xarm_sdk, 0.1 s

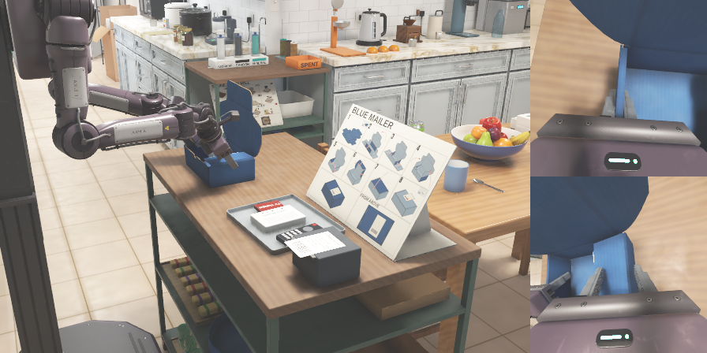R 506 -95 942, 55 29 -79, 0 -94 -34, 56. L 518 120 883, 53 0 -85, 0 -100 0, 9. Base. Camera -98 -1612 1545, 40 84 -38, 90 -43 -1
right.set_servo_cartesian([506.2, -94.8, 941.7, -156.4, -30.9, -12.9])
right.set_gripper_position(431)
left.set_servo_cartesian([517.7, 120.4, 883.4, -180.0, -32.1, 0.2])
left.set_gripper_position(73)
base.move(0.0, 0.0, 0.0)

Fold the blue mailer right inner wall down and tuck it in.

right.set_servo_cartesian([513.1, -96.5, 926.2, -166.2, -32.1, -7.7])
right.set_gripper_position(353)
left.set_servo_cartesian([517.7, 120.4, 876.7, -180.1, -33.0, 0.1])
left.set_gripper_position(64)
base.move(0.0, -0.1, 0.0)
